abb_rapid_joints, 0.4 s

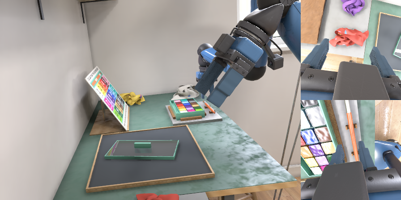R joints 82 8 99 0 -105 19, 134 -619 91, 0 -3 -100, -98 20 0, 34. L joints -12 3 139 0 -103 0, 495 132 313, 63 -13 -77, -20 -98 0, 94. Torso joints 720. Camera 750 650 457, -24 -94 -25, -96 27 -10
T_ROB_R: MoveAbsJ [82.2,7.8,98.5,-0.2,-104.9,19.5], vmax, fine, tool0;
T_ROB_R: g_MoveTo 34.4;
T_ROB_L: MoveAbsJ [-11.5,3.2,139.3,-0.1,-102.6,0.0], vmax, fine, tool0;
T_ROB_L: g_MoveTo 94.0;
Set_torso [720.4];

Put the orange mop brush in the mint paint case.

T_ROB_R: MoveAbsJ [82.9,6.6,96.3,0.3,-102.5,19.0], vmax, fine, tool0;
